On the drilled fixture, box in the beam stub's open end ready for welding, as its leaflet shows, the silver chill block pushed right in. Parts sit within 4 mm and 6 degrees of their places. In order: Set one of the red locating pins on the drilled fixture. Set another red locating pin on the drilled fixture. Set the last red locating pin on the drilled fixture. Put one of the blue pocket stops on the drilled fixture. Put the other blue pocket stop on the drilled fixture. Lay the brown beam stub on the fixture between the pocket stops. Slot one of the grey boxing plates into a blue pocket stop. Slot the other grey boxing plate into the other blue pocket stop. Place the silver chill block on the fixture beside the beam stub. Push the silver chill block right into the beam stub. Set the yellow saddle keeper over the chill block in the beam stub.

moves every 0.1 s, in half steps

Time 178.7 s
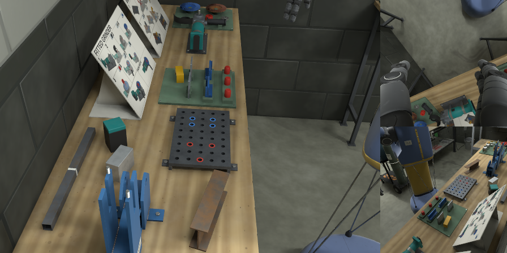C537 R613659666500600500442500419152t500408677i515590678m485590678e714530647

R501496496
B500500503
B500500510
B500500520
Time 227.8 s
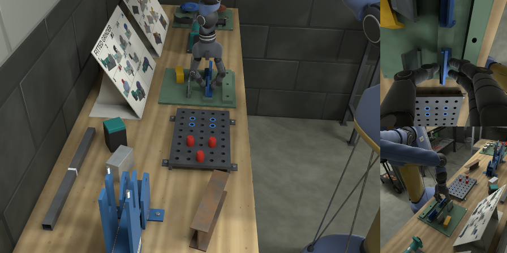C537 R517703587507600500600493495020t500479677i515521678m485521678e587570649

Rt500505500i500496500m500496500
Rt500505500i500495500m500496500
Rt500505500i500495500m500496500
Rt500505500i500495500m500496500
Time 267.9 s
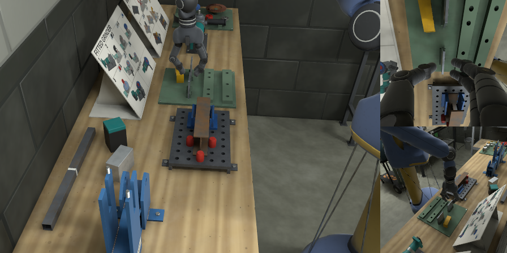C537 R499689588506600499600494494032t500472677i515526678m485526678e578540624

R502504498
hold
hold
hold
R502508498t500506500i500494500m500495500
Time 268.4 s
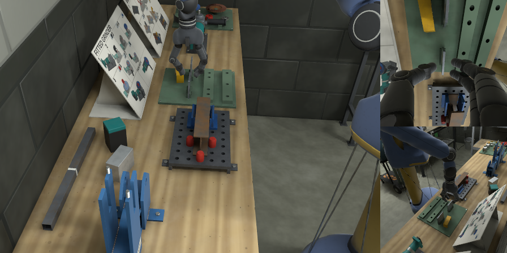C537 R499690588506600499600494494032t500472677i515526678m485526678e577541625

R502522498
R502528500t500506500m500494500
R502522500t500506500i500494500m500494500
R504512499t500506500i500494500m500494500
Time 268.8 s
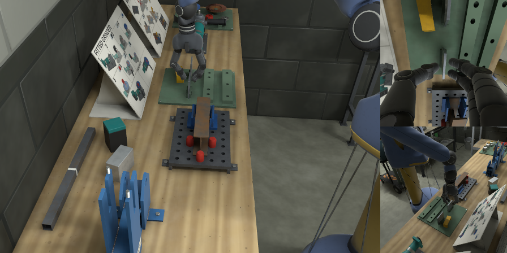C537 R499696588506600499600494494019t500479677i515520678m485520678e575544626

Rt500506500i500494500m500494500
Rt500506500i500494500m500494500
Rt500506500i500494500m500494500
Rt500506500i500494500m500494500
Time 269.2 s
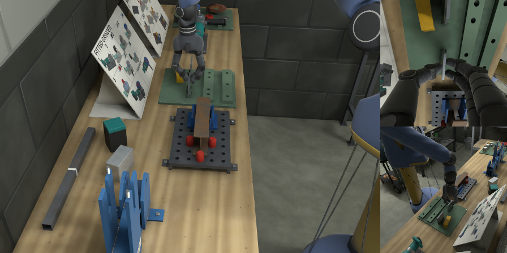C537 R499696588506600499600494494004t500486677i515513679m485513678e575544626

Rt500501500i500494500m500494500
Rt500506497i500495498m500495498
Rt500516492i500488494m500489494
Rt500526486i500482490m500483490
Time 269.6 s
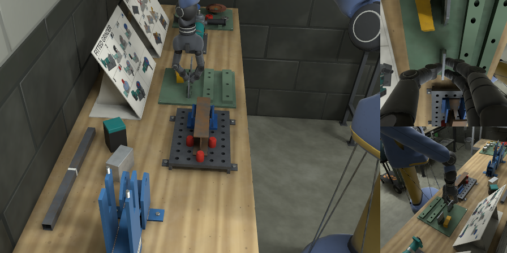C537 R499696588506600499600494494001t500487677i515511679m485511678e574545626

Rt500527485i500480490m500481490
Rm500480491
Ri500480490
hold
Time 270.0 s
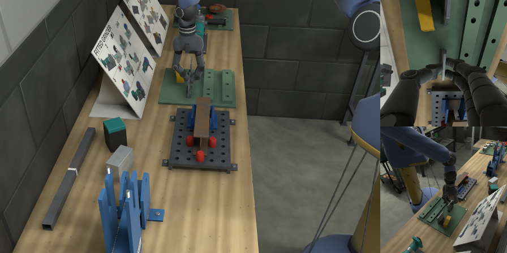C537 R499696588506600499600494494000t500489676i515510678m485511678e574545626

hold
hold
R502494500
hold
R502494500
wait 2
R502476500
R502456500
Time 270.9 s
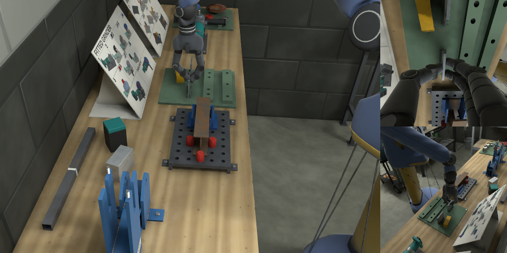C537 R499695588506600499600494494000t500489676i515510678m485511678e575544625

R502440498
R503430497
R501414494
R503402486
